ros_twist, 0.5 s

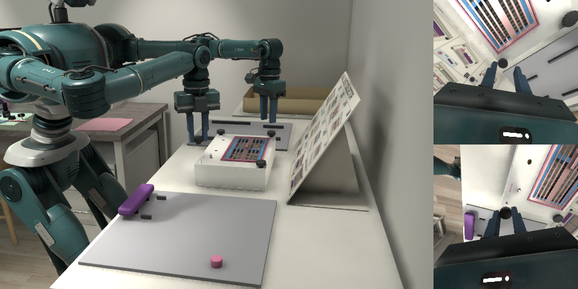R 473 -77 139, 0 0 -100, 82 57 0, 25. L 606 188 132, 0 0 -100, -73 68 0, 36. Base. Camera 850 -1033 462, -31 90 -32, 95 32 -2

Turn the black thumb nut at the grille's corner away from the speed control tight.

right_twist: {linear: {x: 0.008, y: -0.002, z: -0.042}, angular: {x: 0.00, y: 0.00, z: 0.33}}
right_gripper: {position: 0.000}
left_twist: {linear: {x: 0.022, y: 0.010, z: -0.035}, angular: {x: 0.00, y: 0.00, z: -0.06}}
left_gripper: {position: 0.036}
cmd_vel: {linear: {x: 0.000, y: 0.000}, angular: {z: 0.000}}
